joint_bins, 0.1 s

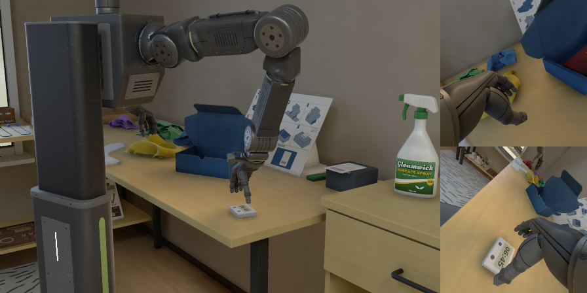R joints 20 102 -91 127 46 6 -8, 193 -332 54, 0 0 -100, 58 82 0, 81, tips 12 -13 102, 18 91 103, 3 92 104, -10 92 101, -24 90 84. L joints 99 66 -135 122 26 -39 96, 459 245 126, 0 -17 -98, -100 -1 0, 45, tips 13 -11 105, 18 -68 105, 3 -68 106, -10 -69 102, -23 -70 92. Torso joints 796. Base. Camera -928 -1033 478, 81 55 -21, 56 -83 0

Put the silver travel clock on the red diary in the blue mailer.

137 121 116 121 136 129 118 254 128 130 129 128 125 129 128 126 128 128 126 128 128 126 129 128 128 128 128 128 128 128 141 128 128 128 128 128 128 128 128 128 128 128 128 128 128 128 128 128 128 128
